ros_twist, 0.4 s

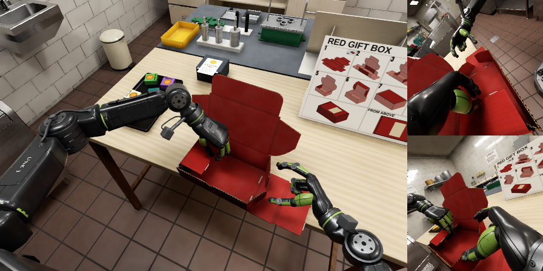R 492 -182 965, 2 94 -34, 98 5 18, 85, tips 15 -3 124, 23 96 125, 6 97 125, -10 40 66, -21 39 59. L 528 20 938, 3 0 -100, -1 100 0, 6, tips 15 -37 124, 24 -58 126, 6 -59 126, -10 -40 67, -21 -39 60. Base. Camera 143 -159 1549, 56 31 -77, 42 -91 -5

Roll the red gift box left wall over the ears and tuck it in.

right_twist: {linear: {x: 0.026, y: 0.062, z: -0.009}, angular: {x: 0.13, y: 0.13, z: -0.09}}
right_gripper: {position: 0.085}
right_thumb: {thumb_x: 0.000, thumb_y: 0.000, thumb_z: 0.000}
right_index: {index_x: 0.000, index_y: 0.000, index_z: 0.000}
right_middle: {middle_x: 0.000, middle_y: 0.000, middle_z: 0.000}
right_ring: {ring_x: 0.000, ring_y: 0.000, ring_z: 0.000}
right_little: {little_x: 0.000, little_y: 0.000, little_z: 0.000}
left_twist: {linear: {x: 0.000, y: 0.000, z: 0.000}, angular: {x: 0.00, y: 0.00, z: 0.00}}
left_gripper: {position: 0.011}
left_thumb: {thumb_x: 0.001, thumb_y: 0.007, thumb_z: 0.001}
left_index: {index_x: 0.000, index_y: 0.000, index_z: 0.000}
left_middle: {middle_x: 0.000, middle_y: 0.000, middle_z: 0.000}
left_ring: {ring_x: 0.000, ring_y: 0.000, ring_z: 0.000}
left_little: {little_x: 0.000, little_y: 0.000, little_z: 0.000}
cmd_vel: {linear: {x: 0.000, y: 0.000}, angular: {z: 0.000}}
